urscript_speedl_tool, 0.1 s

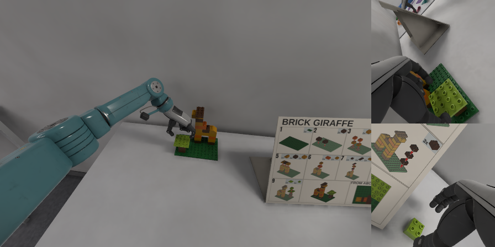R 749 475 204, -1 100 0, 19 0 98, 62, tips 15 8 125, 21 85 126, 4 85 126. L -18 448 424, 0 100 0, -98 0 17, 43, tips 15 -8 118, 15 -88 121, 6 -44 68. Base. Head 2 42. Camera 547, 0 67 74, 100 0 0

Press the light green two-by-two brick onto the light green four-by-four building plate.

speedl(in_tool([0.000, 0.000, 0.000, 0.00, 0.00, 0.00]), a=5) # right
rq_move(89) # right
set_thumb([0.000, 0.000, 0.000]) # right
set_index([0.000, 0.000, 0.000]) # right
set_middle([0.000, 0.000, 0.000]) # right
speedl(in_tool([0.050, 0.155, -0.086, 0.00, 0.00, 0.00]), a=5) # left
rq_move(140) # left
set_thumb([0.000, 0.000, 0.000]) # left
set_index([0.000, 0.000, 0.000]) # left
set_middle([0.000, 0.000, 0.000]) # left
set_base([0.000, 0.000, 0.00])
set_head([0.00, 0.00])
